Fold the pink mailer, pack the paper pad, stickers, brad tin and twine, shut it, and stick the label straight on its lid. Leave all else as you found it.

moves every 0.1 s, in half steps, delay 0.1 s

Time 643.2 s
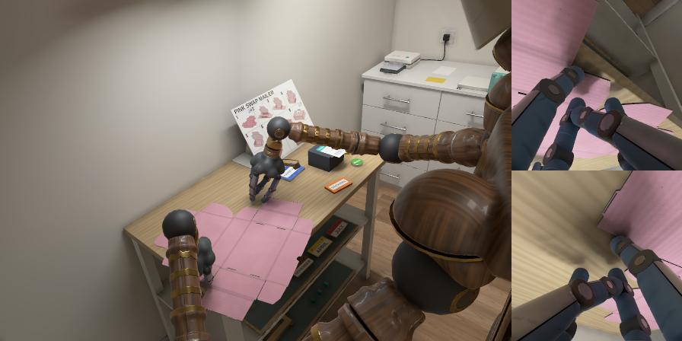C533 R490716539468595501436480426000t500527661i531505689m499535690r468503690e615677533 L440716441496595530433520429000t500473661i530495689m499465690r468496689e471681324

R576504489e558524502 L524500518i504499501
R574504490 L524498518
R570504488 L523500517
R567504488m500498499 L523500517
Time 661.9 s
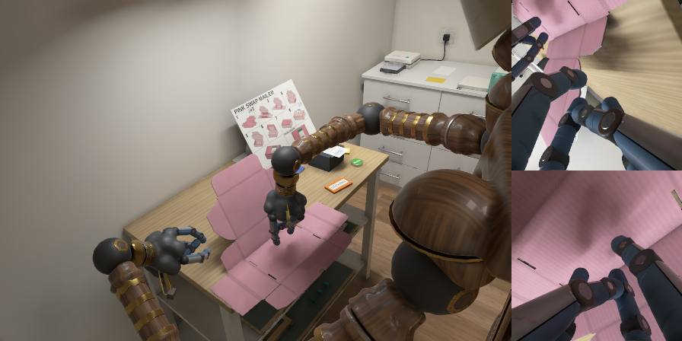C533 R506708469494600506427492568000t500528659i532505689m499537690r468503689e588645534 L442692442549562562466579448000t500478665i521498671m500469676r478498671e475688328

Rm500498500 Lt500516510i512502465m500496457r489502462
Lt500512507i510501484m500496475r490501481
Lt500508504m500496493r493500495
Rm500496499 Li504500496m500498498r496500498
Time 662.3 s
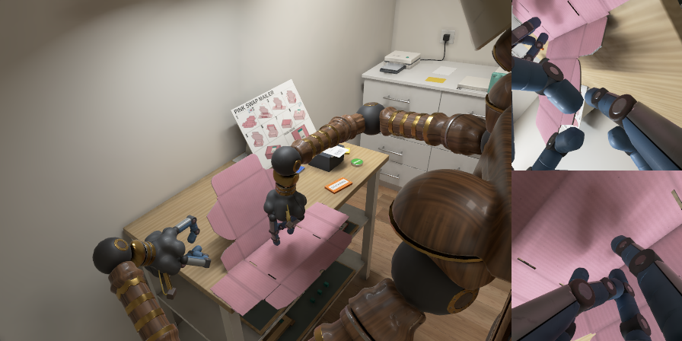C533 R506708469494600506427492568000t500528659i532505689m499538691r468503689e588645534 L442692442549562562466579448012t500498677i532500636m500466633r467500633e475688328

Rm500495499 Li502500496m500499499r498500499 B499500500
B492501500
Rm500497499 B479501500
Rm500496499 B464501500
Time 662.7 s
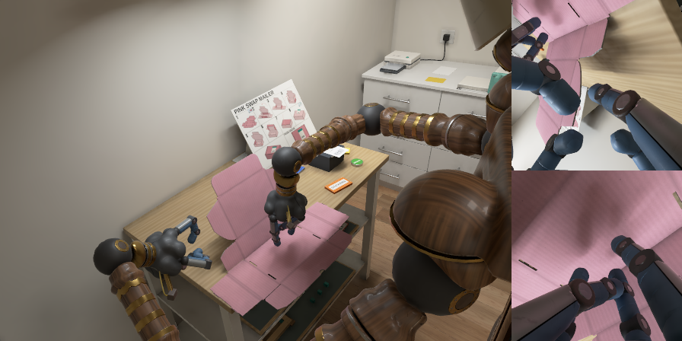C533 R508708467494600505427492568000t500528659i532506689m499537690r468503689e591645532 L444693440549562562467579448016t500500678i534500632m500465632r466500632e477688325

Rt500501499m500497499 B452501500
Rm500499500 B444501500
B441501500
B444501499
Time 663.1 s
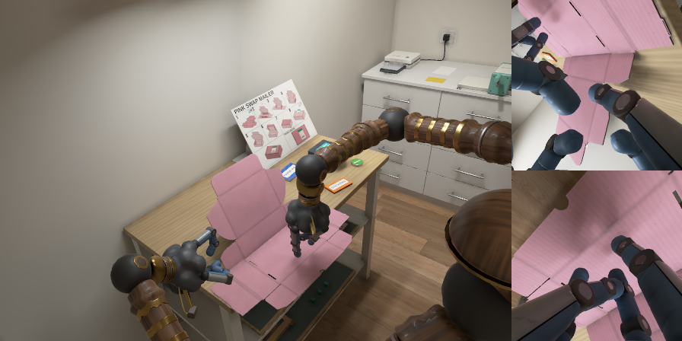C533 R527707450494600506427491568000t500528659i532506689m499537690r468503689e608645516 L462692422548562562466579448016t500500678i534500632m500465632r465500632e494688309

B451501499
Rm500497499 B461501500
B474501500
B489500500
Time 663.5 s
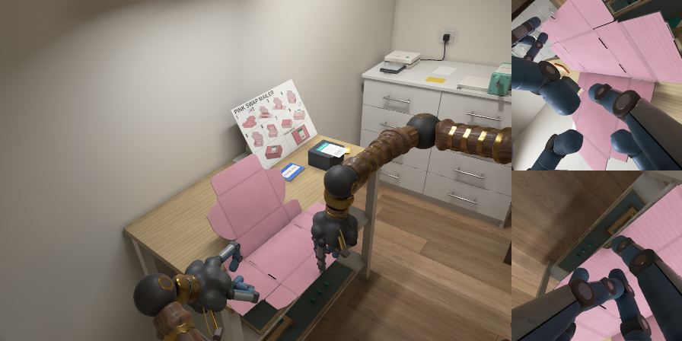C533 R540707439494600506427491568000t500528659i532506689m499536690r468503689e621645504 L475692411548562562466579448016t500500678i534500632m500465632r465500632e507688297

Rm500499500
Rm500499500
hold
Rt500502499
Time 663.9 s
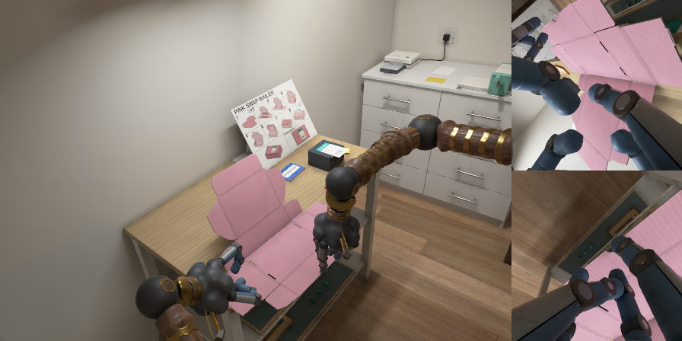C533 R539708439494600506427492568000t500528659i532506689m499537690r468503689e622645504 L474693412549562562466579448016t500500678i534500632m500465632r465500632e507688297

hold
Rt500498502
Rt500501499
Rt500501499
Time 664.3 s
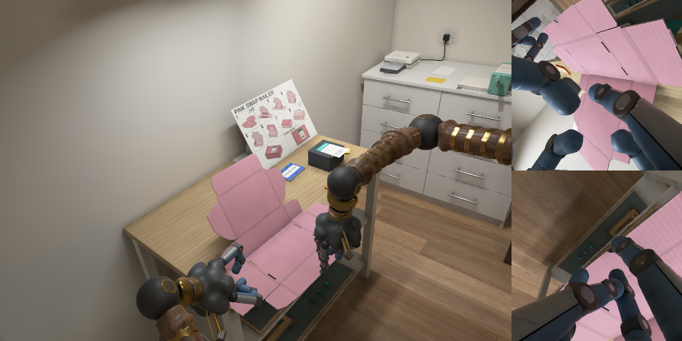C533 R539707439494600506427492568000t500528660i532506689m499537690r468503689e622645503 L475692411549562562466579448016t500500678i534500632m500465632r465500632e508688297

Rt500501499
R500498503t500501499 L506498500499498501500
R476494530 L516504509493488501500
R449490560 L531510520486476502500
